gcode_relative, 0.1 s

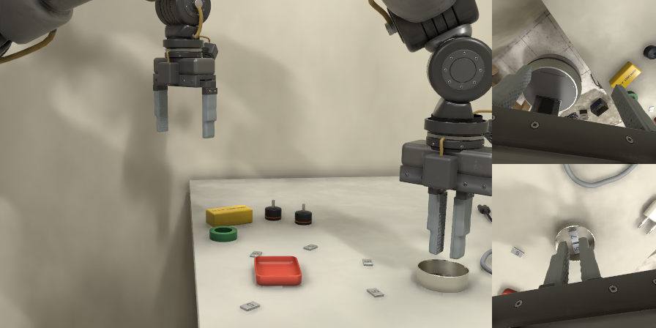R 496 -587 846, 0 0 -100, 0 -100 0, 15. L 520 -92 942, 0 0 -100, 0 -100 0, 110. Camera -164 -861 1071, 73 66 -18, 67 -74 1

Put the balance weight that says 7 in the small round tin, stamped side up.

T1 G91 G1 X0.3 Y0.2 Z17.7
